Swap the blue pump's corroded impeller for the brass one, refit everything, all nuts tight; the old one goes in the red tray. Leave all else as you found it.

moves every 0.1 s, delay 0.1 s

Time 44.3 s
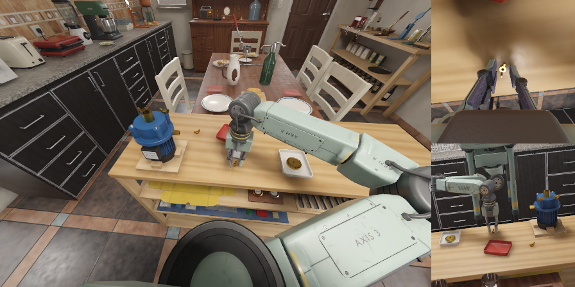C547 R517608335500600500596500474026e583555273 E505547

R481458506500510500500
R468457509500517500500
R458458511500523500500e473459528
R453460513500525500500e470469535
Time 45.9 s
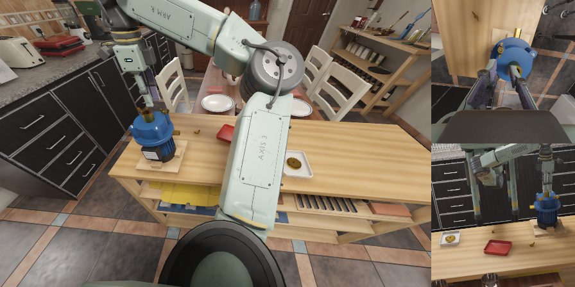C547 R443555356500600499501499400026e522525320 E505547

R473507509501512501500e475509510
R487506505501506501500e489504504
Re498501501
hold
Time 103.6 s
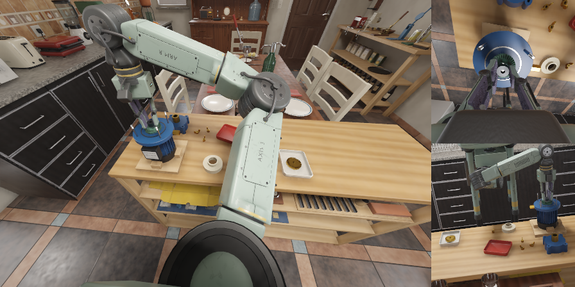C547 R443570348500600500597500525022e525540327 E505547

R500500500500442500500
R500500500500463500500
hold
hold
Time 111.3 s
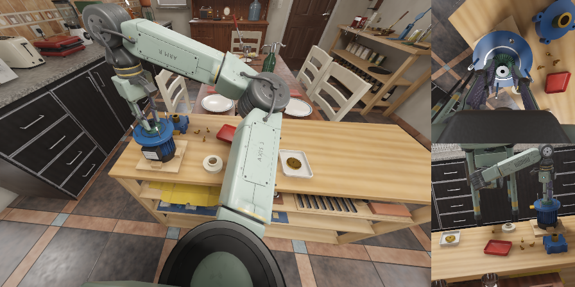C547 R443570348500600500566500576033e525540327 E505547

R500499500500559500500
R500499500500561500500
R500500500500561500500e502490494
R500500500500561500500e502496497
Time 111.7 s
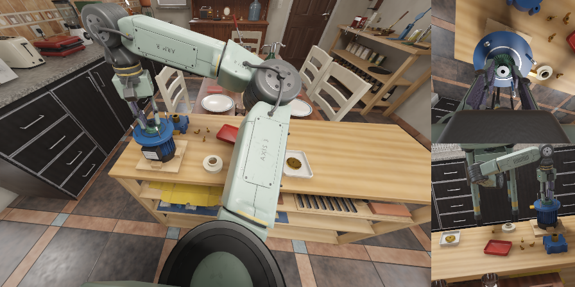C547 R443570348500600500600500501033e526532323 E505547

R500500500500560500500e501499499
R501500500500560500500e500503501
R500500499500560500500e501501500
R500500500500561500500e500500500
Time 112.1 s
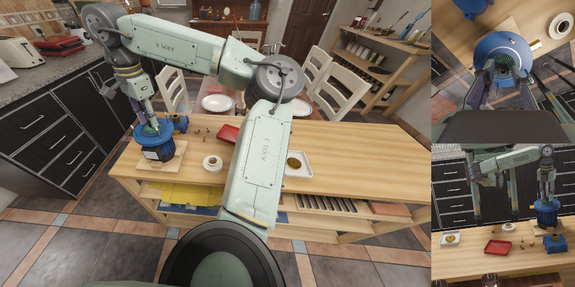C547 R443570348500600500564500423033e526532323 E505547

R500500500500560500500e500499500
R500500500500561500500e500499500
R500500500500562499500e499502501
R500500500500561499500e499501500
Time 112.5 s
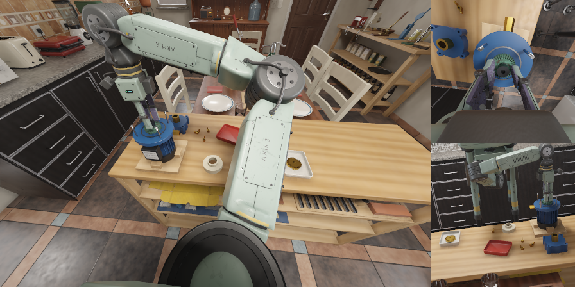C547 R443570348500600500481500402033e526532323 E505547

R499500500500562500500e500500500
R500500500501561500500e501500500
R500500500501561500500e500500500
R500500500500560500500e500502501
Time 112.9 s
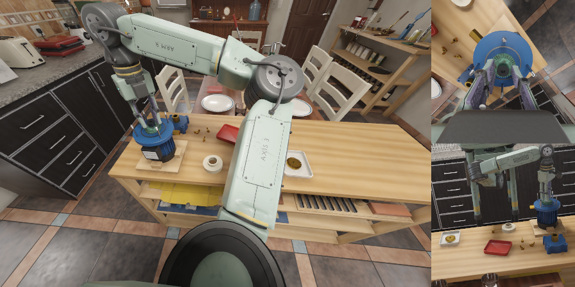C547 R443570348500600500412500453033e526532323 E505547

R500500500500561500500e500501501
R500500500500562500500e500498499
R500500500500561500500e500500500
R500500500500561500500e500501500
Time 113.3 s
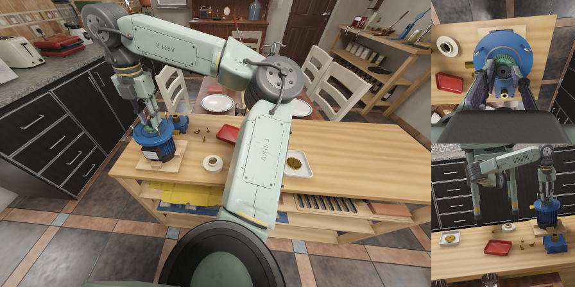C547 R443570348500600500408500540033e526532323 E505547

R500500501500560500500e500501501
R500500501500557500467
R500500500500536500500
hold
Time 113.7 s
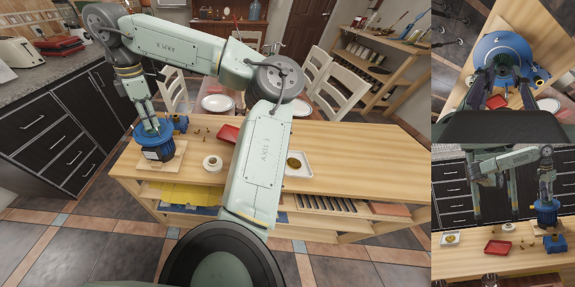C547 R443570348500600500467500595031e527529321 E505547

hold
R500500500499500500500
hold
R500500500500500500500
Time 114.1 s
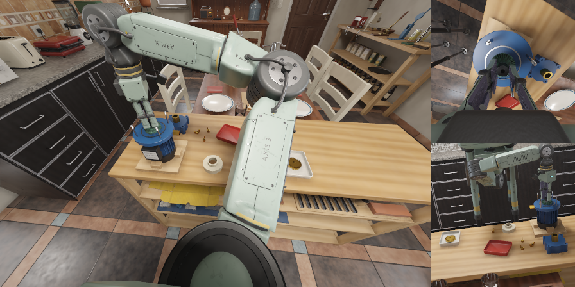C547 R443570348500600500472500596023e527529321 E505547

hold
R500500500500496500500
R500500500500475500500e498512507
R500500499500453500500
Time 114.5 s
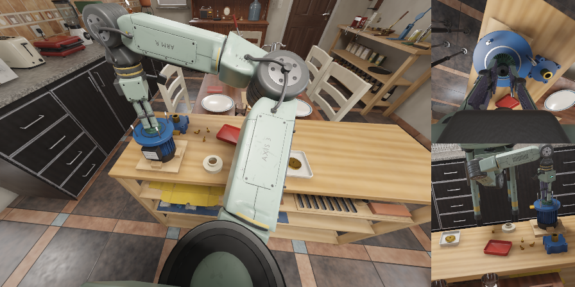C547 R443570348500600500466500594022e526531322 E505547

R500500499500441500500
R500500499500438500500
R500500499500438500500
R500500499500440500500e498509505
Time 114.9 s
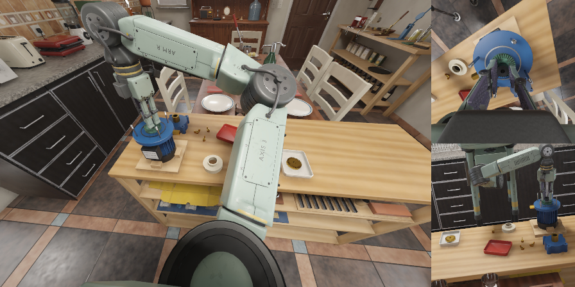C547 R443570348500600500407500538022e525539327 E505547

R500500499499439500500e500502501
R501500499499438500500e499501501
R501500499500438500500e501499499
R501500500500439500500e501501500
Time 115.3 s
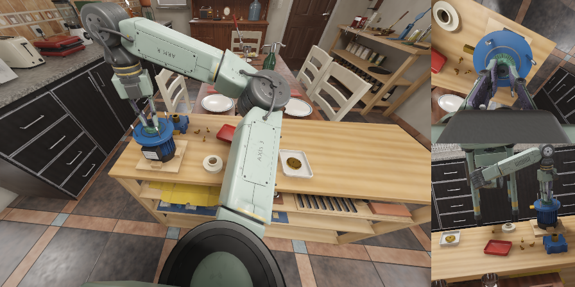C547 R442570348500600500413500451022e525540327 E505547

R501500500500440500500e501500500
R501500500499439500500e500502501
R501500500499438500500e501498499
R501500500500440500500e501499499
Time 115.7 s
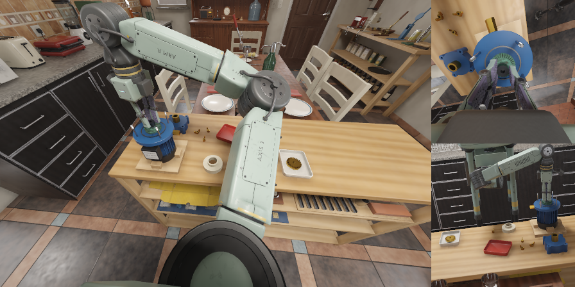C547 R443570348500600500483500401022e525540327 E505547

R501500501500440500500e501499499
R501500501500438500500e500502501
R501500501500439500500e501501500
R501500501500440500500e501498499
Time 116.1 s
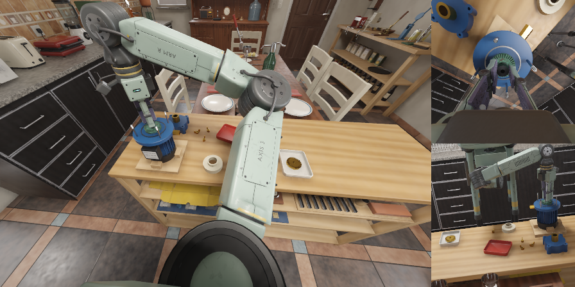C547 R443570348500600501566500425022e525540328 E505547

R500500501500440500500e500500500
R500500501500440500500e500500500
R500500501500438500500e499502501
R500500501500439500500e500498499
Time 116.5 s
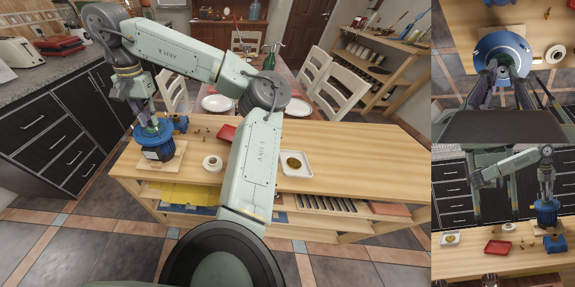C547 R443570348500600500600500492022e525540327 E505547

R500500501500440500500e499503502
R500500501500443500500
R499500500500464500500
R499500500500486500500
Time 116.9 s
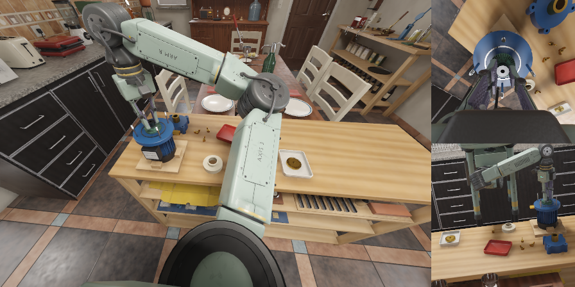C547 R443570348500600500565500576022e524544329 E505547

hold
hold
R500500500500500500511
hold
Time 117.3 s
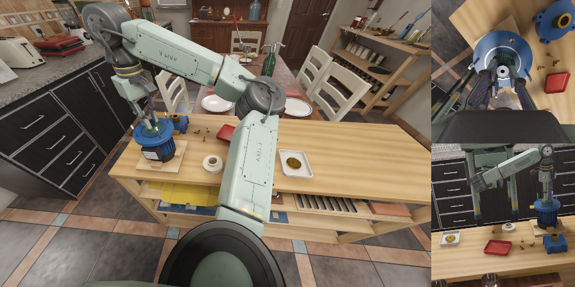C547 R443570348500600500561500579023e524544329 E505547

hold
hold
R500500500500505500500
R500500500500525500500
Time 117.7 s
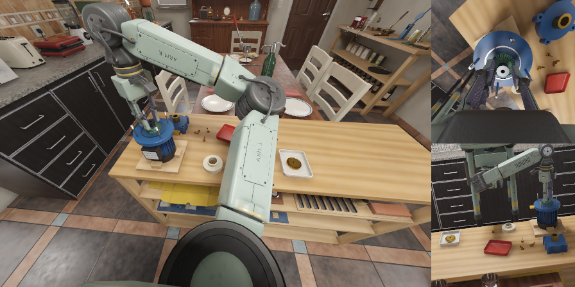C547 R443570348500600500563500578033e524544329 E505547

R500500500500547500500
R500500500500559500500e506477488
R500500500500560500500
R500499500500562500500
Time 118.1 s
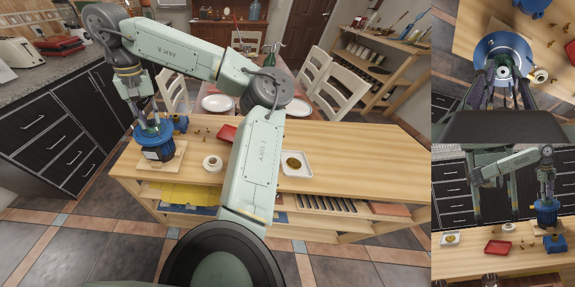C547 R443570348500600500599500513033e526535325 E505547

R500499500500561500500e502489493
R500500500500561500500e502495496
R500501500500562500500e501500499
R500500499500561500500e501499499
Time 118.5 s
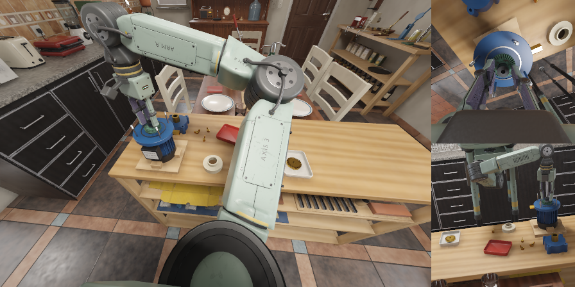C547 R443570348500600500572500430033e526531323 E505547

R500500499500560500500e501499499
R500500500500561500500e500502501
R500500500500561500500e500501501
R500500500500560500500e500500500
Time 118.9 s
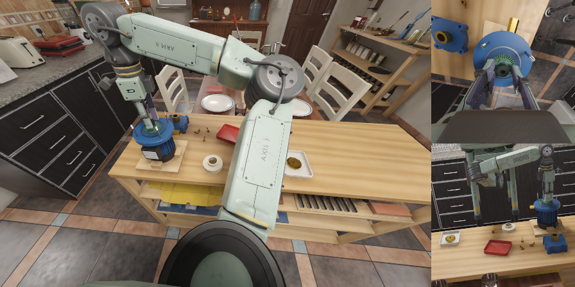C547 R443570348500600500492500400033e526532323 E505547

R500500500500562499500e499500500
R500500500500562499500e499500500
R500500501500562500500e500501501
R500500500501561500500e501501501
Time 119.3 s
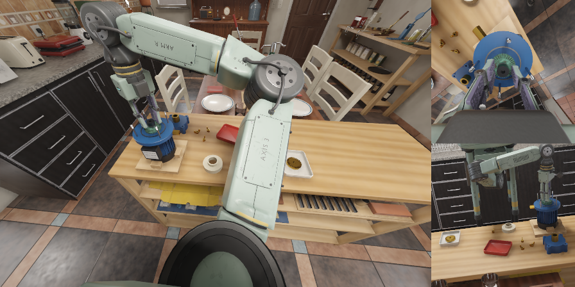C547 R443570348500600500417500444033e526532323 E505547

R500500500500561500500e500498499
R500500500500561500500e499500500
R500500501500561500500e499501501
R500500500500561500500e499501501
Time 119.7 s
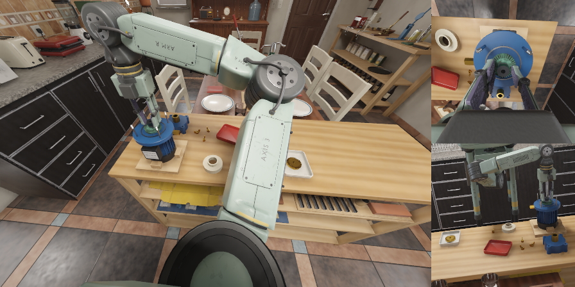C547 R443570348500600500404500529033e526532323 E505547

R500500500500561499500e499500501
R500500500500562499500e500497498
R500500500500557500467
R500500500500536500500
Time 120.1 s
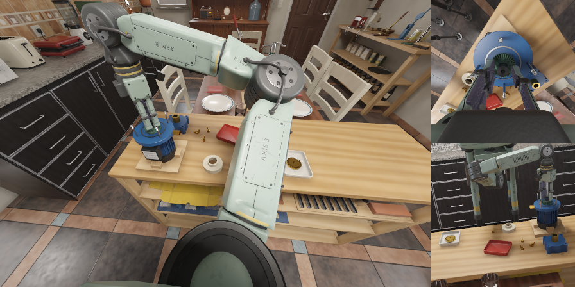C547 R443570348500600500452500588033e526531323 E505547

R500499500500514500500
hold
hold
hold
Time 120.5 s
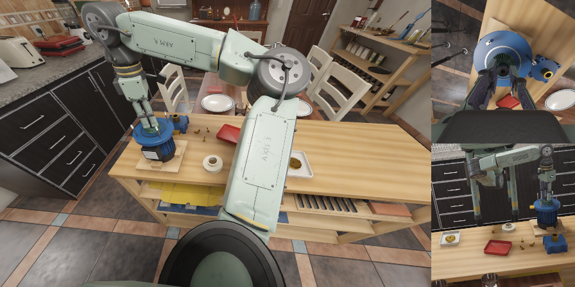C547 R443570348500600500472500596023e526528320 E505547

hold
hold
R500500500500496500500
R500500500500475500500
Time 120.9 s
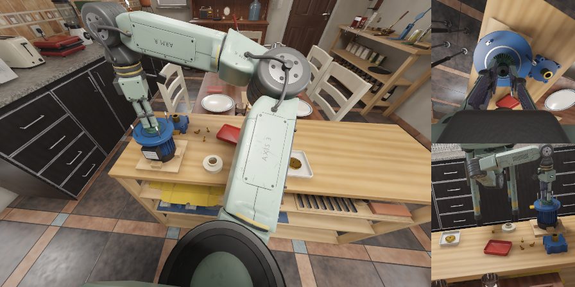C547 R443570348500600500470500595022e526528321 E505547

R500500500500452500500e498521513
R500500500500441500500
R500500500500439500500
R500500500500438500500
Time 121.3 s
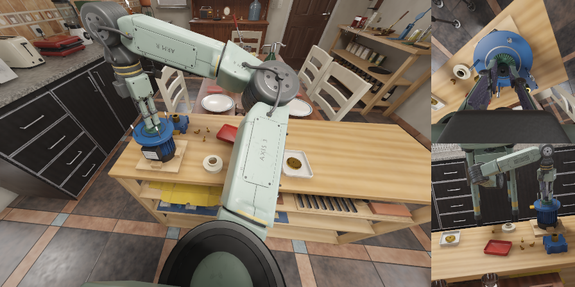C547 R443570348500600500413500549022e525537326 E505547

R500500500499438500500e498512506
R500500500499439500500e499506503
R500500500500438500500e501500500
R500500500500439500500e500502501
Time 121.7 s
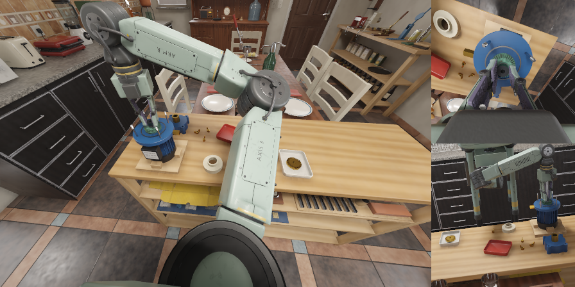C547 R443570348500600500407500462022e524540328 E505547

R501500500500438500500e501499499
R501500500500438500500e501499499
R501500500500438500500e500500500
R501500500499439500500e501498499
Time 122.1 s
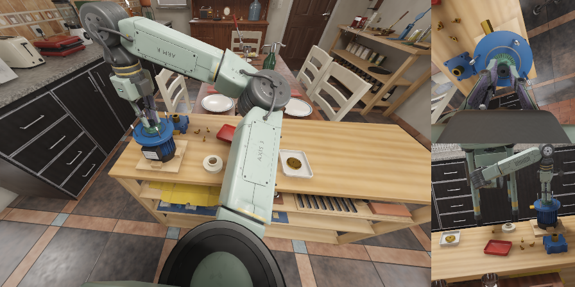C547 R443570348500600501462501408022e525540327 E505547

R501500500499440500500e501501500
R501500500500439500500e501500500
R501500500500440500500e500502501
R500500501499440500500e501498499
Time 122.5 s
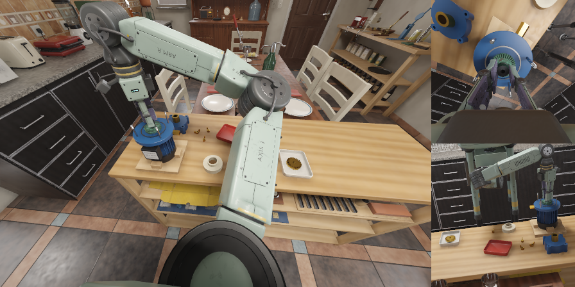C547 R443570348500600501557501418022e525540327 E505547

R500500501499439500500e499503501
R500500501500440500500e502500499
R500500500500440500500e500500500
R500500500500439500500e502499499
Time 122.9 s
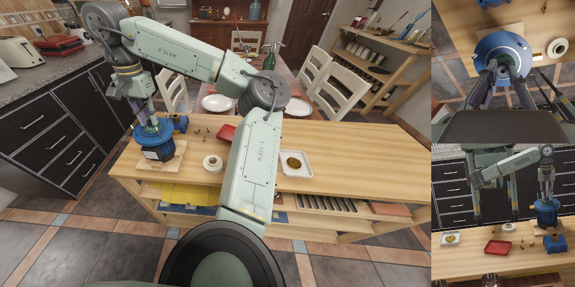C547 R443569348500600500600500492022e525540327 E505547

R500500500500439500500e501498499
R500500501500439500500e500500500
R500500500500443500500
R500498500500464500500
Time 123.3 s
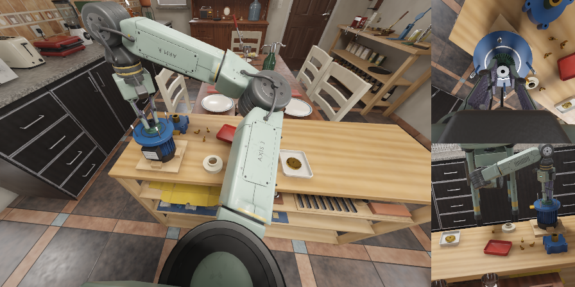C547 R443569348500600500570500571022e525541328 E505547

R500497500
R500497500500498500500
hold
hold
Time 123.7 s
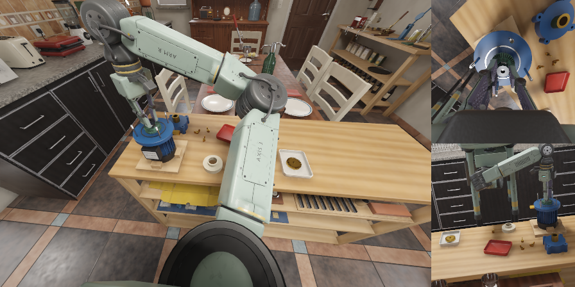C547 R443569348500600500561500579022e524542329 E505547

R500489500
R501477500
R508470501500502500500
R518473503500504500500
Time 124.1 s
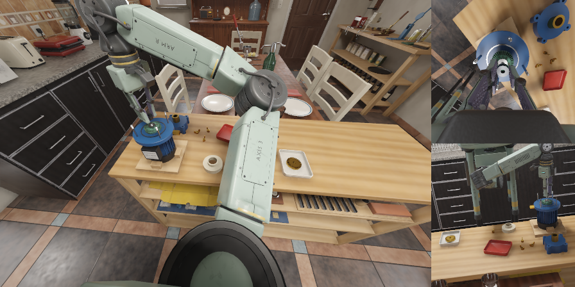C547 R444561348500600500562500579022e523539327 E505547

R536487506500507500500
R551503509500510500500e543503484
R556519510500512500500e552501476
R553527509499513500500e549505475
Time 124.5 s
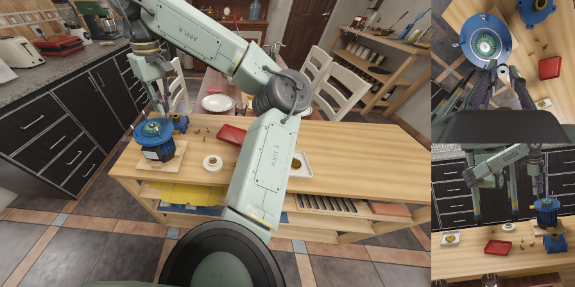C547 R463561351499600501572500569022e539538320 E505547

R544537507499512499500e541516481
R538547507500512499500
R533551506500512499500e533515481
R532552505500512500500e532510477
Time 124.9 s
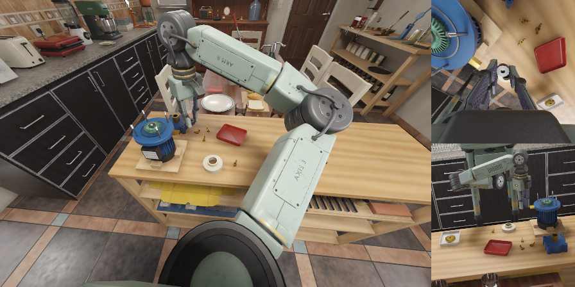C547 R478576354500600500582500557022e551544314 E505547

R531550504500512500500e528515480
R531552505500512500500
R526550505500510500500
R518545503500507500500
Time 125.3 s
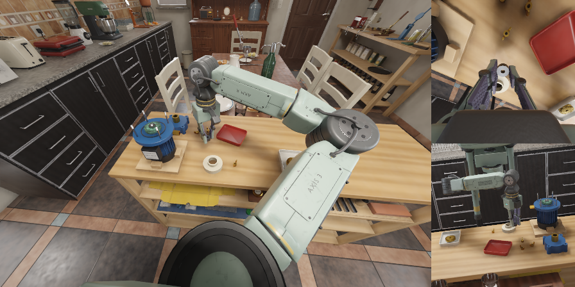C547 R492601356500600500591500541022e565554305 E505547

R510536501
R503526500
R500515500
R500508500501500500512
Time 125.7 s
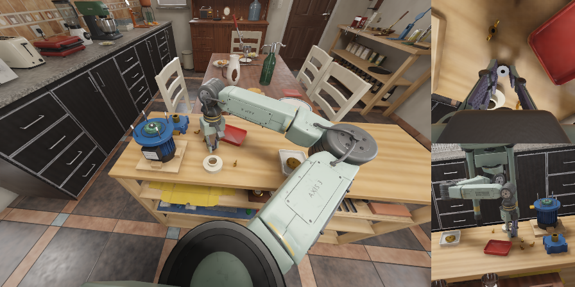C547 R495613356500600500592500538022e568559304 E505547

hold
hold
hold
hold
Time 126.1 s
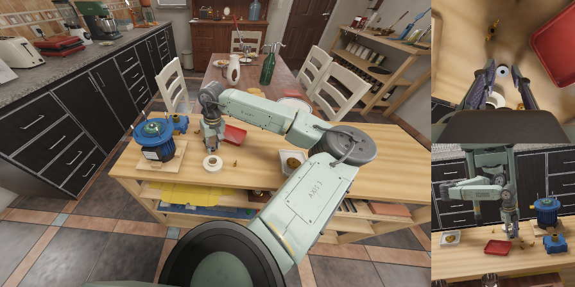C547 R495614356500600501592500538034e568560304 E505547

hold
R500488500
R498475500499500500500
R492462499
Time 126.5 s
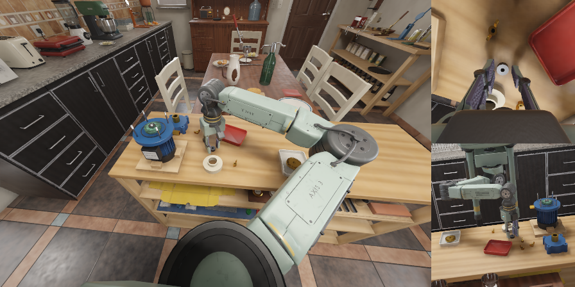C547 R495609356500600500592500538034e567558304 E505547

R485454497
R477448496
R472448495
R468447495
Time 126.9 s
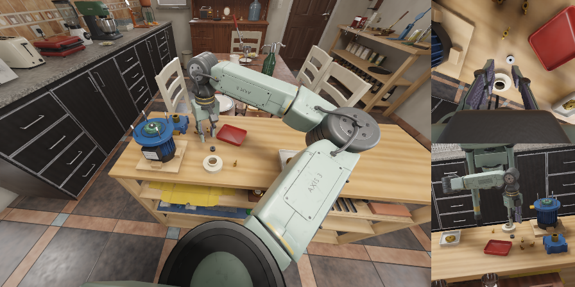C547 R486588355500600500592500538034e560547308 E505547

R467447495
R467448495e468467509
R464450494
R456462492
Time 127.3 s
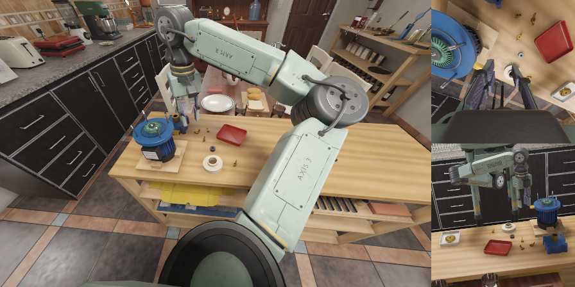C547 R472566352500600500592500538034e547533312 E505547

R447477491
R445492491
R450500492e462497517
R461504494e470507518
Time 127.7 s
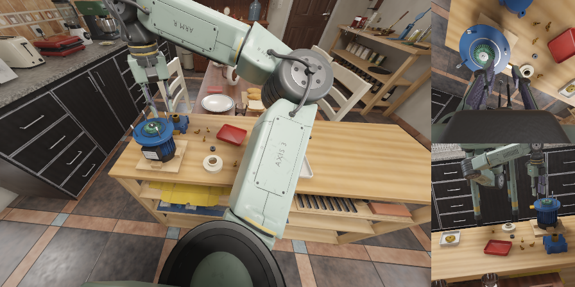C547 R450560349500600500592500538034e530528319 E505547

R474505496e480508513
R487504498e491504506
Re497501501
hold
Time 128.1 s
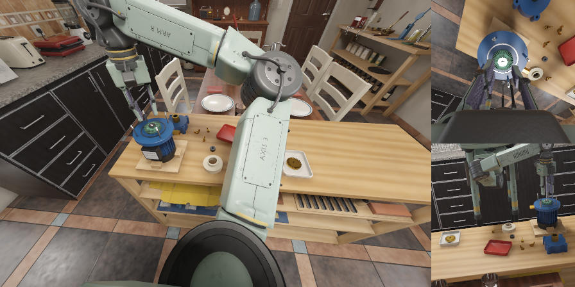C547 R443562348500600500592500538034e524530322 E505547

hold
R500510500
R500519500501500500500
R500523500
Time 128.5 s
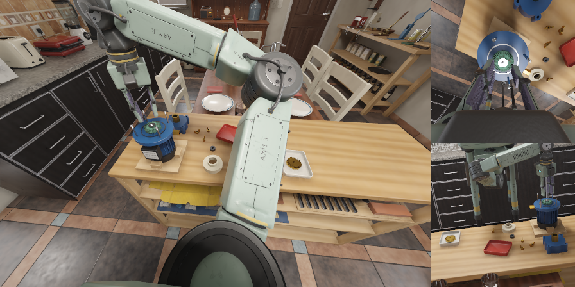C547 R443565348500600500592500538034e525531323 E505547

R500520500
R500515500
R500509500
hold
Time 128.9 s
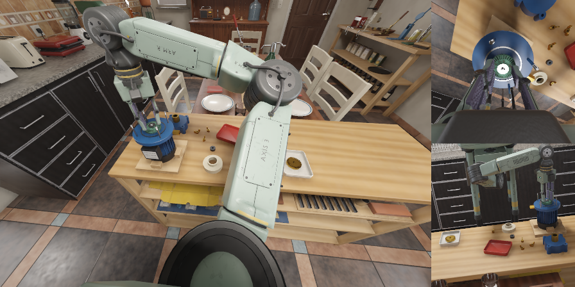C547 R443572348500600500592500538034e527534324 E505547

hold
R500500500500500500466
hold
hold
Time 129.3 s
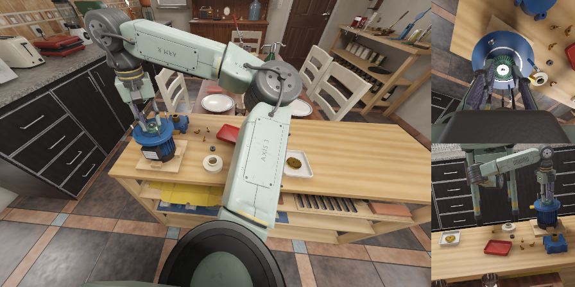C547 R443572348500600500592500538030e527534324 E505547

hold
hold
hold
hold
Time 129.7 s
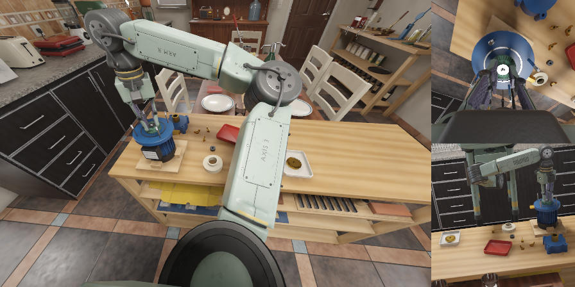C547 R443572348500600500592500538021e527534324 E505547

hold
hold
hold
R500488500
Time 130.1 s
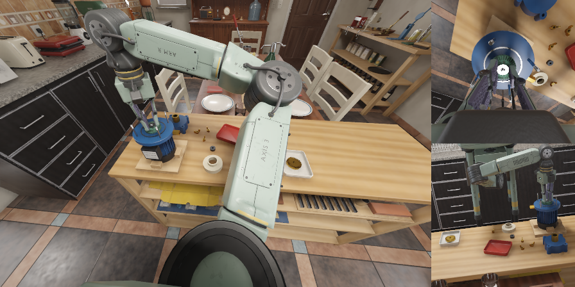C547 R443572348500600500592500538021e527534324 E505547

R500476500
R501467500
R506468500
R523478501
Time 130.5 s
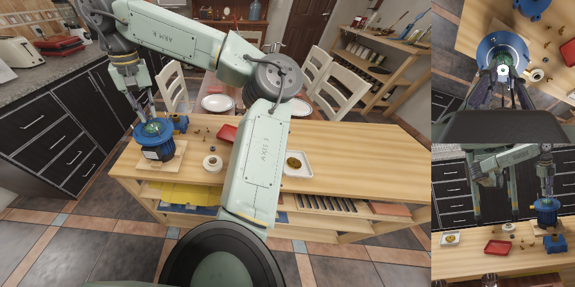C547 R444560348500600500592500538021e525530322 E505547

R543491502
R556505503
R559516503e549516483
R555527503e547521482
